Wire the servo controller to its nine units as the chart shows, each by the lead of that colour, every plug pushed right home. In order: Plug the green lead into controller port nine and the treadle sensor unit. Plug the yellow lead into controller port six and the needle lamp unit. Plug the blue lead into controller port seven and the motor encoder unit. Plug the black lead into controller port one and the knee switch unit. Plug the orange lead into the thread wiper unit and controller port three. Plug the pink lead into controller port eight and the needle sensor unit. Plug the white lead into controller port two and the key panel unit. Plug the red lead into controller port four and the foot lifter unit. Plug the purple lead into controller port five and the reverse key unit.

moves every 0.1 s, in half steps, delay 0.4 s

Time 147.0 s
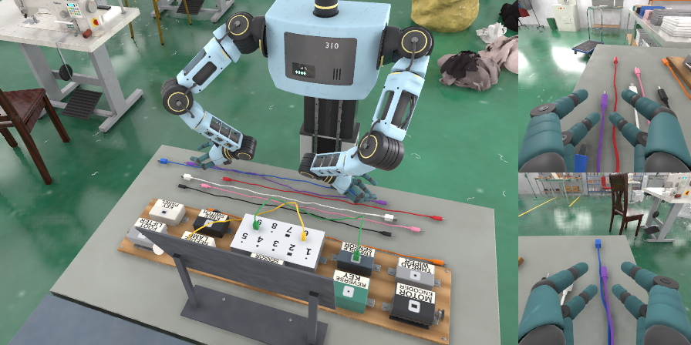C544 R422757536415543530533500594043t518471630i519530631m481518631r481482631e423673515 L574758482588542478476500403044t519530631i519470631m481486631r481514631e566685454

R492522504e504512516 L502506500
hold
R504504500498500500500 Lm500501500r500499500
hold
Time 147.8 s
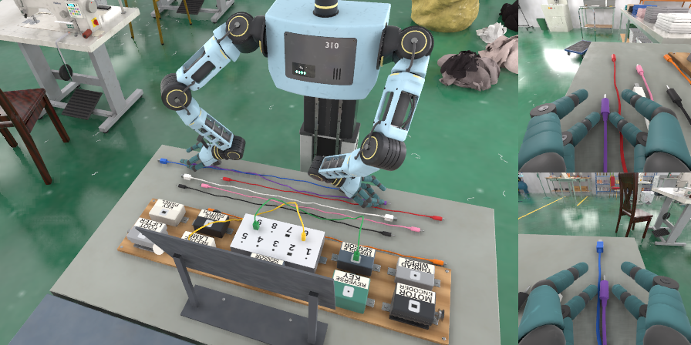C544 R412763539413543524527500596043t518471630i519530631m481518631r481482631e421674522 L579764482587542474471500404044t519530631i519470631m481486631r481514631e568687455

hold
Lr500489494
Lr500490495
Lm499512495
Lm499511495
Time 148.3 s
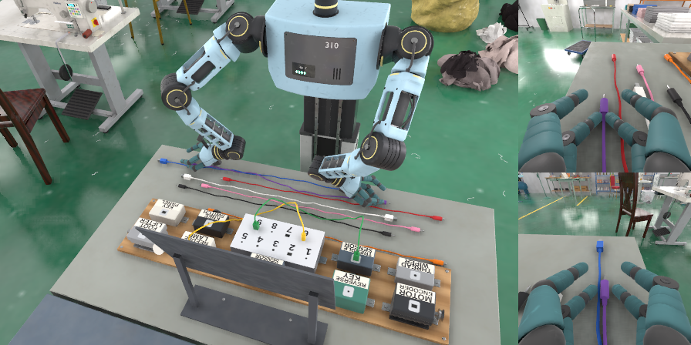C544 R412763539413543524527500596043t518471630i519530631m481518631r481482631e421674522 L579764482587542474471500404044t519530631i519470631m481490631r481508630e568687455

Lm499511495
Lm499511495
Lm499511495
hold
hold
Rm500493500r500507500
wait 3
Rm500496499r500504499
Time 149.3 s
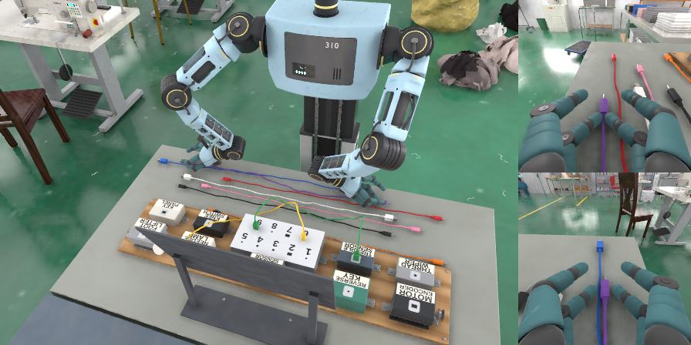C544 R412763539413543524527500596043t518471630i519530631m481518631r481482631e421674522 L579764482587542474471500404044t519530631i519470631m481489630r481508630e568687455

Rm500494499r500505499
Rm500492498r500507499
Rm500491497r500508498
Rm500490496r500509497
Rm500490496r500510496
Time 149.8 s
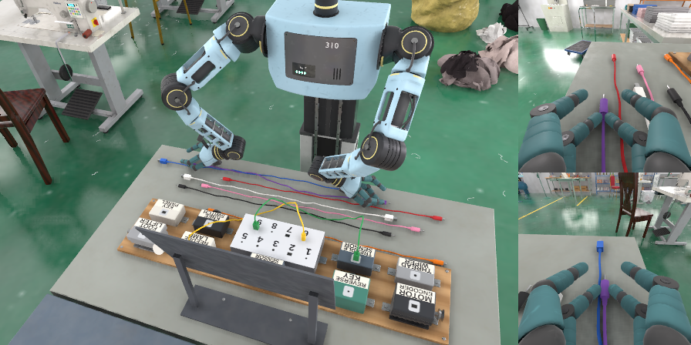C544 R412763539413543524527500596043t518471630i519530631m481513632r481487631e421674522 L579764482587542474471500404044t519530631i519470631m481489630r481508630e568687455

hold
hold
R502488500 L500490502
R504476500 L500476504
R508456498500498500500 L496450508500498500500
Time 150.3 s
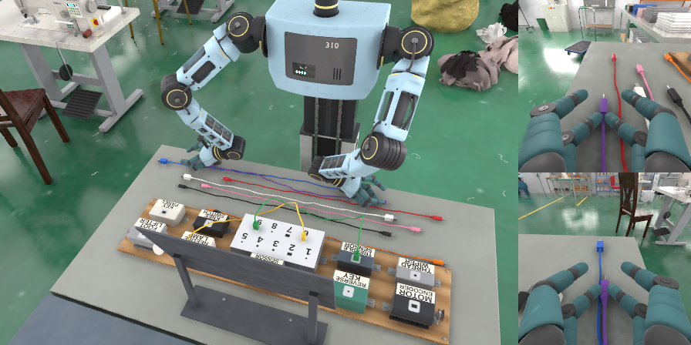C544 R412763539413543524527500596043t518471630i519530631m481512632r481488632e421674522 L579764482587542474471500404044t519530631i519470631m481489630r481508630e568687455

R510446496500496500500 L492434512500494500500
R510456496 L494446512
R506476498 L498470508
hold
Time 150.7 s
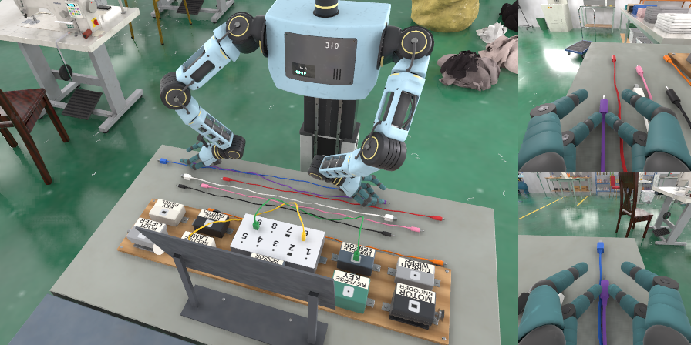C544 R412761539413543524527500596043t518471630i519530631m481512632r481488632e419672522 L579761482587542474471500404044t519530631i519470631m481490630r481508630e568686453

R502496502
R502498502
R502498500 L502494504500498500500
R500496492500496502500 L502464520500492500500
